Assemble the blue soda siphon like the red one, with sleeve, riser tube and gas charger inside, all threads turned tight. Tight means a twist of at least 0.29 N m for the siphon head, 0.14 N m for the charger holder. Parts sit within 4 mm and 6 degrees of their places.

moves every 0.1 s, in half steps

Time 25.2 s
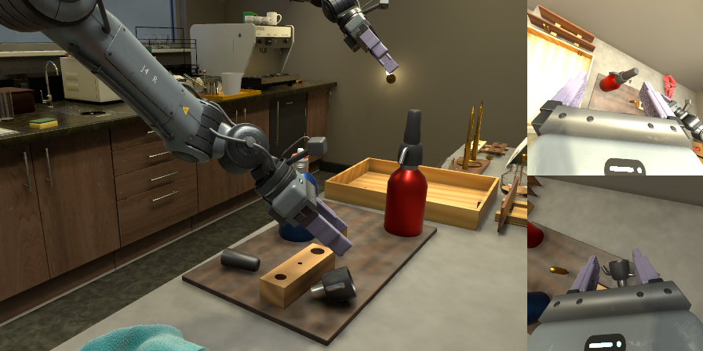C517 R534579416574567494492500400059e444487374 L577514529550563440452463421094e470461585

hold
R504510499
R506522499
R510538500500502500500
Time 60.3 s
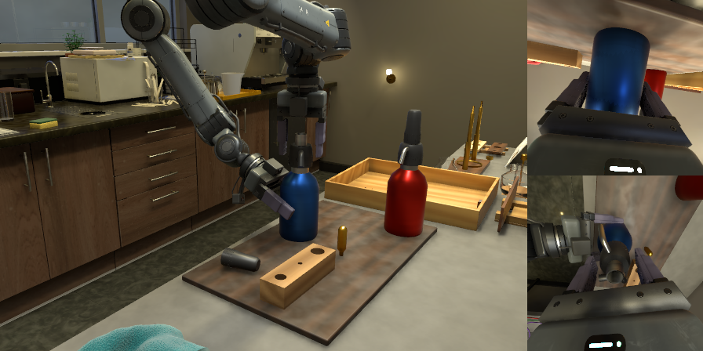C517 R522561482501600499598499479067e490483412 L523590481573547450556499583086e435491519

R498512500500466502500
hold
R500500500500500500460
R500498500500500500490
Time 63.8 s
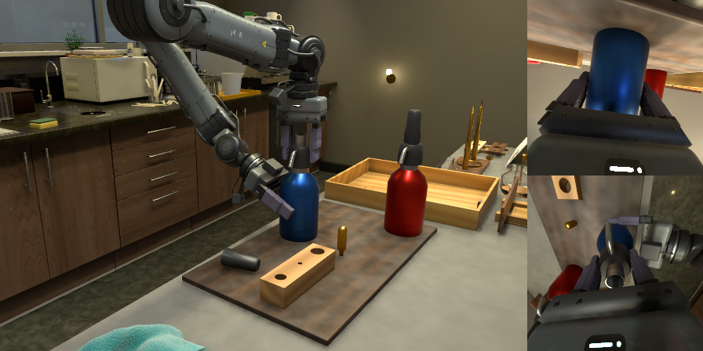C517 R521563482500600499415501553051e463490416 L523590481573547450557500582086e435491520

R500498502500608500500
R500498502502608500500e493496522
R500498502502606500500e496498511
R500498502502586500500e498500502
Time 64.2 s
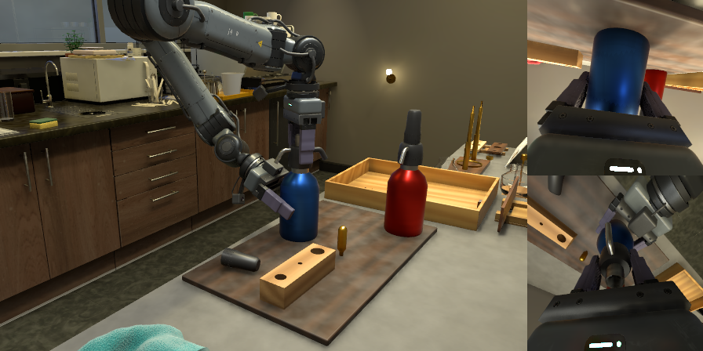C517 R521563482500600499479501598051e462489421 L523590481573547450557500582086e435491520

R500498502502564500500e500500500
R500498502500548500500
R500498502502540500500e500500500
R500498502502538500500
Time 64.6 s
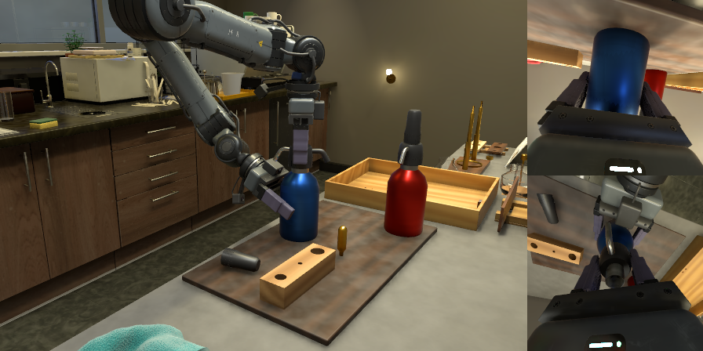C517 R521563482500600499515501599051e462489421 L523590481573547450557499582086e435491520

R500498502502536500500e499502496
R500496502500536500500
R500498502502538500500e498500498
R500498502502540500500
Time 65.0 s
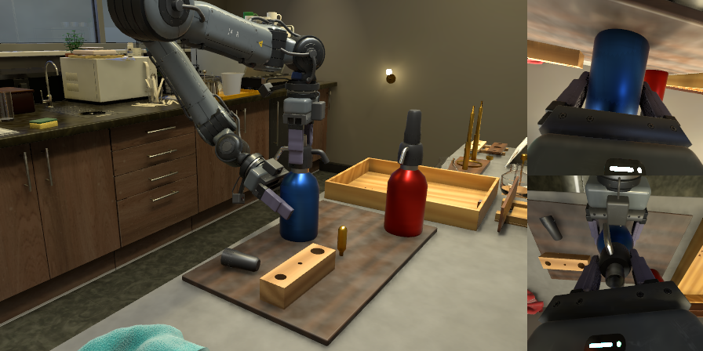C517 R521563482500600499540500592052e462489420 L523590481572547449558500582086e435491520

R500498502500538500500e500500500
R500498502500524500500
R500498502
hold
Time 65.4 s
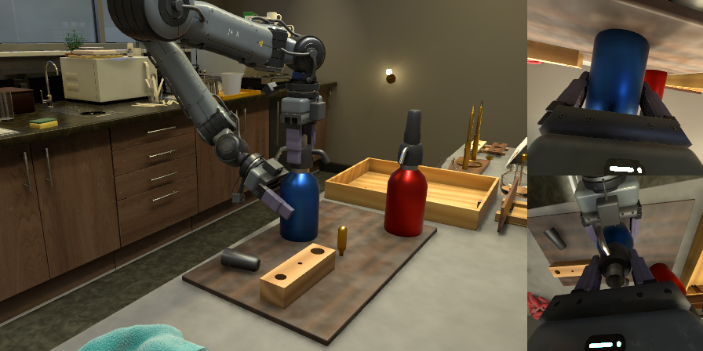C517 R521563482500600500553500585050e462489420 L523590481573547450557500582086e435491520

hold
R500498502500512500500
R500498502500522500500e500500498
R500498502500526500500
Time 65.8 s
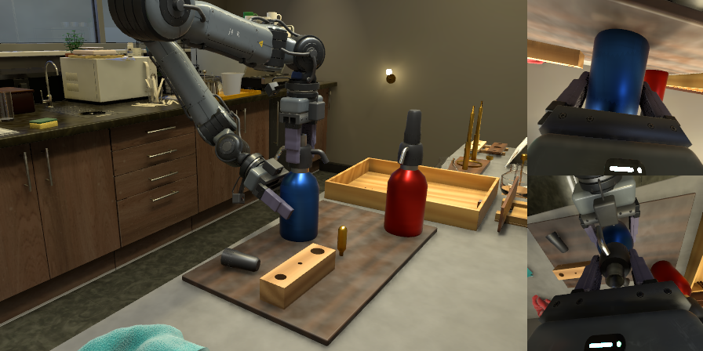C517 R521563482500600499559501580050e462489420 L523590481572547448558501581086e436491521

R502498502502528500500
R500498502500522500500
hold
hold
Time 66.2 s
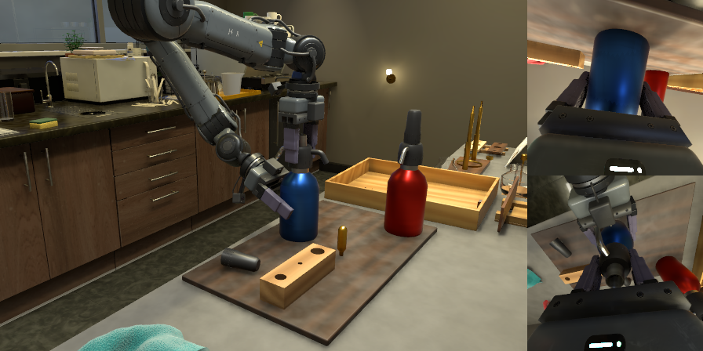C517 R521563482500600499566501575050e462489421 L523590481571547448559501581086e436491521

R502498502502506500517
hold
hold
hold
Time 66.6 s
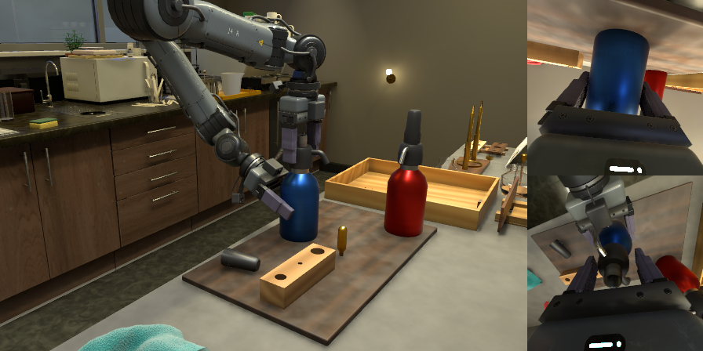C517 R522562483500600500568500574067e462489421 L523590481572548450557500582086e435491519

R498500498
R500488498
R500474498
R504458501503500495500
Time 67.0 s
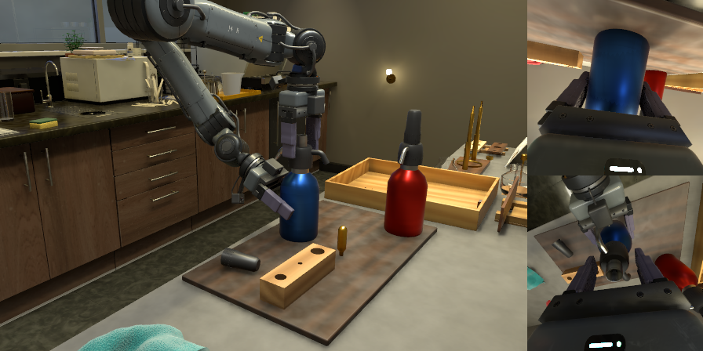C517 R521558483500600501568499573067e462489420 L523590481573548450557500582086e435491519

R502450502508500492500
R505450503521500483500
R507456505527498476500e437508465
R512468497522496479500e441504474
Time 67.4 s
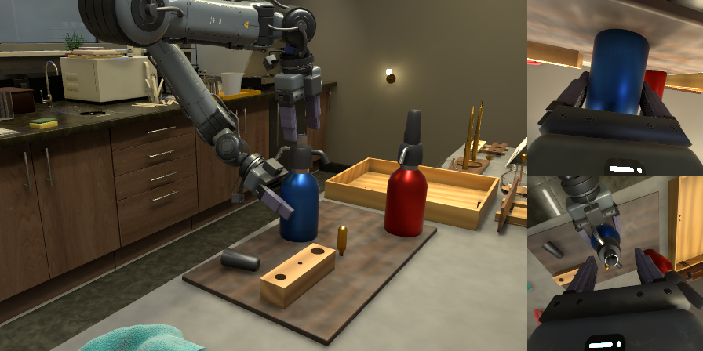C517 R523548483514598516566479572067e455491413 L523590481573548450557500582086e435491519

R519484486513494485468
R528502469504488489500
R536516451494482491500
R551528434491478486500
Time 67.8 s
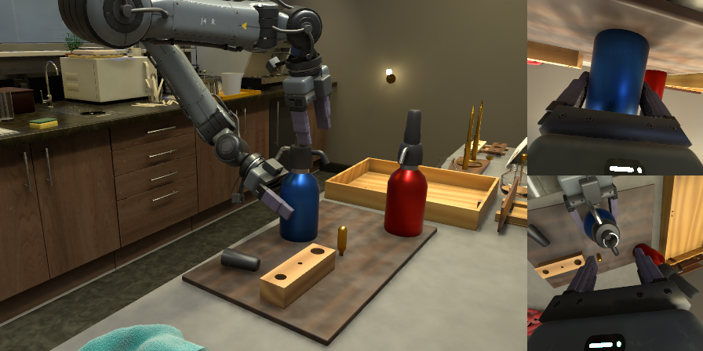C517 R530549475520596519556473579062e449491410 L523590481572548450557500582086e435491519

R561536423491474479500
R553546423487464468500
R543554433483454459500
R525564445475442450500
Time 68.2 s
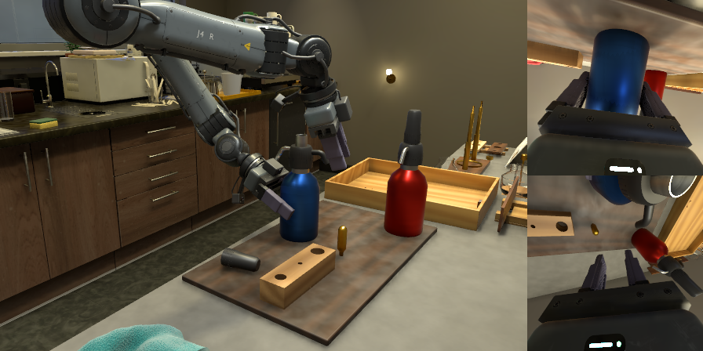C517 R540560460539591517523473594035e448491399 L523590481573548450557500582086e435491519

R512568463470434445500
R503572477470436447500
R496572493477444450500
R489564498486458456500
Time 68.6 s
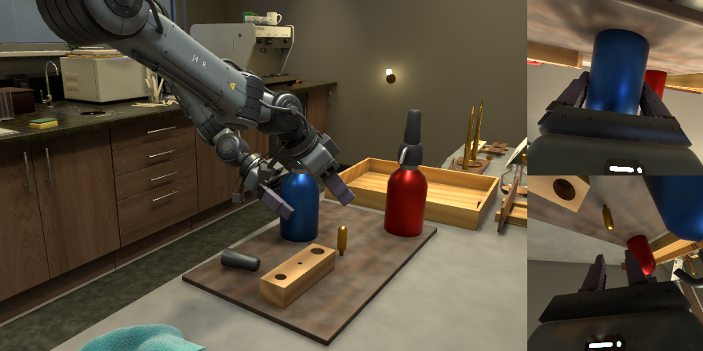C517 R541575456563574523472494596035e455490385 L523590481572547450557500582086e435491519

R485554499495470466500
R488538501499480478500
R492522500501490485500
R496510499
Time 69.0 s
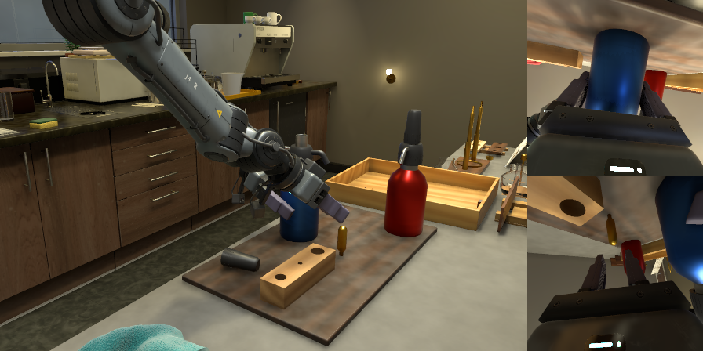C517 R538583455570564531460500591035e456490385 L523590481573548450557500582086e435491519

hold
hold
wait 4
R502502498
hold
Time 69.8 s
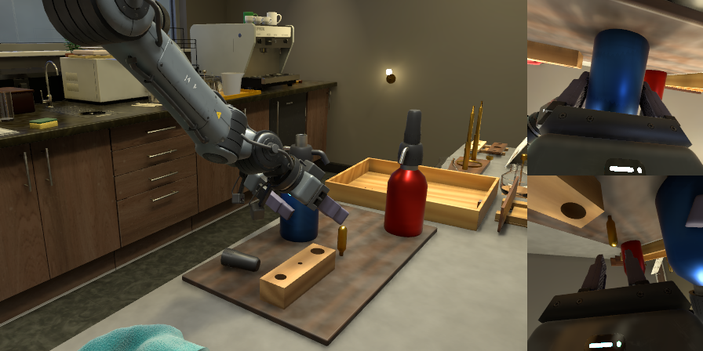C517 R538583455570564531460500592035e456490386 L523590481572548450557500582086e435491519

hold
hold
R507512503500498500500
R513524505500496500500
R521536510500494500500
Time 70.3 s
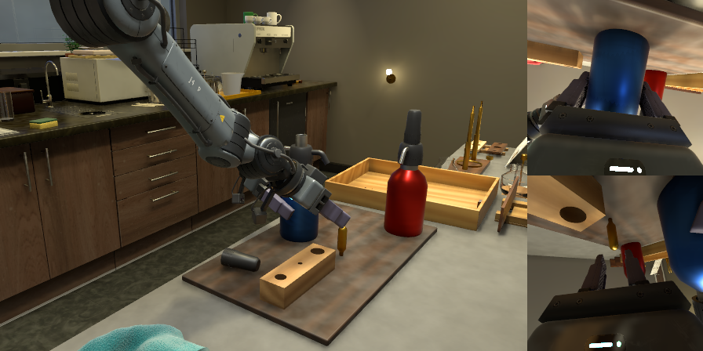C517 R540586456570564532458500591035e458491388 L523590481573548450557500582086e435491519

R523546509
R520544508
R513536505500498502464
R507522503
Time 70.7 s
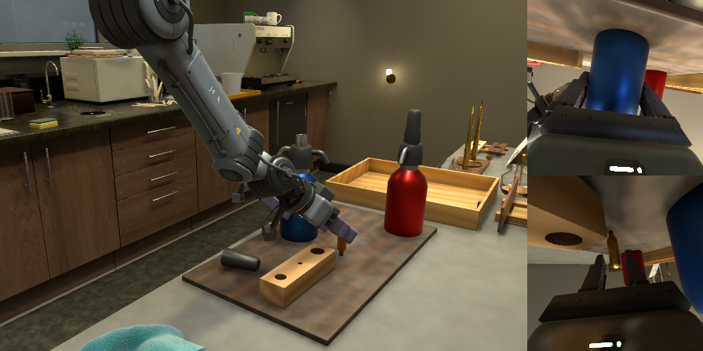C517 R543595458569564534456500590035e465491398 L523590481573547450557500582086e435491519

R504510501500500500500
hold
hold
hold
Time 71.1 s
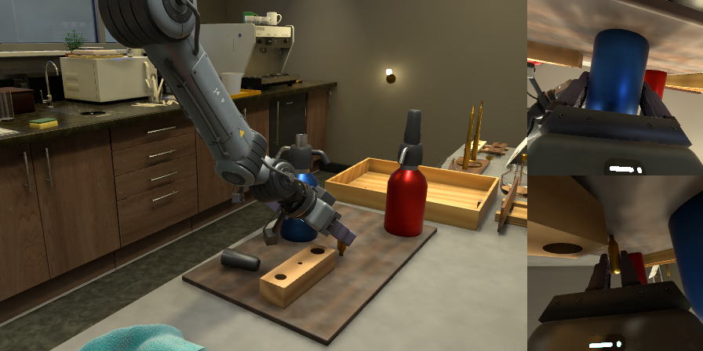C517 R544596458569564534456500590017e466491400 L523590481573547450557500582086e435491519

hold
hold
hold
R500486500
R500470500
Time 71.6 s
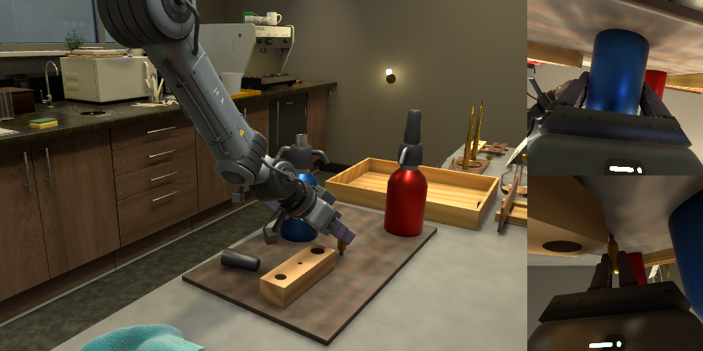C517 R544595458569564534456500590017e465491399 L523590481572548450557500582086e435491519

R500448502e483498442
R499424506500500502500
R492406512499498506500
R484396520496494509500
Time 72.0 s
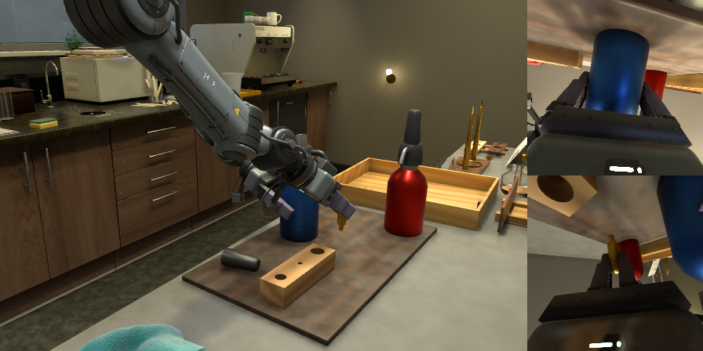C517 R543580459567566534456499590017e460490385 L523590481573547450557500582086e435491519

R481388527495486507500
R478386531495480505500
R475386534494474501500e509482449
R472386539495466495500
